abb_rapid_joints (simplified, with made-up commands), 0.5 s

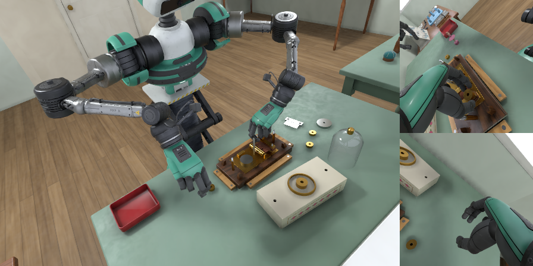R joints 113 64 -105 105 68 -59 49, 577 -270 149, 0 -1 -100, 100 0 0, 38, tips 15 20 124, 23 74 125, 6 73 125, -10 40 66, -21 39 59. L joints 95 40 -97 90 119 -60 -60, 493 57 66, -1 1 -100, 16 99 1, 26, tips 15 -26 124, 24 -68 126, 7 -67 125, -10 -40 66, -21 -40 58. Torso joints 220. Base. Camera 966 -426 674, -68 35 -64, 56 81 -16
T_ROB_R: MoveAbsJ [112.9,64.2,-105.4,105.4,68.0,-59.4,48.8], v10, fine, tool0;
T_ROB_R: g_MoveTo 38.2;
T_ROB_R: Set_thumb [14.7,20.1,124.1];
T_ROB_R: Set_index [23.3,73.7,125.1];
T_ROB_R: Set_middle [5.8,72.8,125.2];
T_ROB_R: Set_ring [-9.8,40.4,65.9];
T_ROB_R: Set_little [-21.1,39.1,59.3];
T_ROB_L: MoveAbsJ [94.8,39.8,-96.6,89.5,118.8,-59.5,-60.4], v10, fine, tool0;
T_ROB_L: g_MoveTo 26.1;
T_ROB_L: Set_thumb [15.0,-26.5,123.8];
T_ROB_L: Set_index [23.7,-67.8,125.7];
T_ROB_L: Set_middle [6.6,-67.3,125.2];
T_ROB_L: Set_ring [-9.9,-40.4,65.8];
T_ROB_L: Set_little [-21.2,-39.5,58.4];
Set_torso [220.1];
Set_base [0.0,0.0,0.0];

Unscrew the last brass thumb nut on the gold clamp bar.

T_ROB_R: MoveAbsJ [112.8,64.2,-105.5,105.3,68.0,-59.2,48.7], v10, fine, tool0;
T_ROB_R: Set_thumb [14.8,20.2,124.2];
T_ROB_R: Set_index [23.2,74.0,125.1];
T_ROB_R: Set_ring [-9.8,40.4,65.7];
T_ROB_R: Set_little [-20.8,39.2,59.3];
T_ROB_L: MoveAbsJ [92.9,18.0,-93.7,61.3,121.3,-98.5,-114.5], v300, fine, tool0;
T_ROB_L: g_MoveTo 26.4;
T_ROB_L: Set_thumb [15.0,-26.1,124.9];
T_ROB_L: Set_index [23.9,-68.3,124.9];
T_ROB_L: Set_ring [-9.9,-40.4,65.9];
T_ROB_L: Set_little [-20.9,-39.5,58.6];
Set_base [0.0,-0.1,0.0];
